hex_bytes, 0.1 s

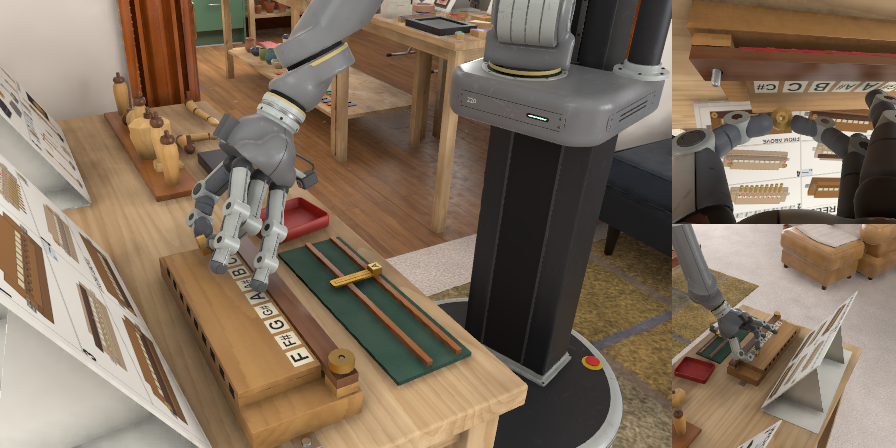R -159 396 676, -48 76 -44, 56 -13 -82, 18, tips 0 -24 158, 30 101 173, 0 17 161, -30 101 173. Camera 476, 1 48 88, 100 -1 0

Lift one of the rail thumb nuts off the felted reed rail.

800800800800800800FA2800800800800800800800800800800800800
